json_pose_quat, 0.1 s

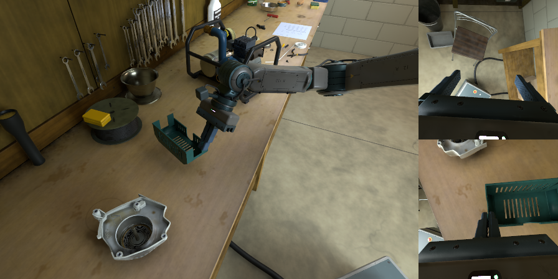R 591 -530 92, 48 20 -85, 38 -93 0, 2. L 438 380 325, 42 -9 -90, 46 -83 30, 110. Camera 749 -60 574, -25 -69 -68, -94 34 1
{"right": {"position": [0.591, -0.530, 0.092], "rotation": [0.052, -0.945, -0.186, -0.266], "gripper": 0.002}, "left": {"position": [0.438, 0.380, 0.325], "rotation": [0.106, 0.937, 0.269, 0.195], "gripper": 0.110}}

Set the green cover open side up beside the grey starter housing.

{"right": {"position": [0.590, -0.502, 0.089], "rotation": [0.077, -0.919, -0.284, -0.262], "gripper": 0.000}, "left": {"rotation": [0.106, 0.937, 0.269, 0.196]}}
